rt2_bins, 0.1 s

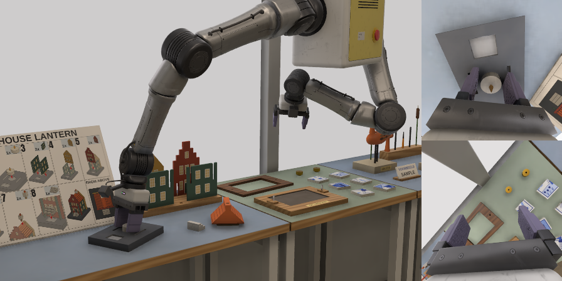R 239 -132 214, 33 -34 -88, -81 -57 -8, 94. L 302 653 36, 5 20 -98, 97 -23 0, 48. Base. Camera -812 1818 582, 57 -80 -19, -81 -58 0

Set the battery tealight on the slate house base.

0 128 128 128 128 128 128 0 128 128 132 128 128 128 123 128 128 128
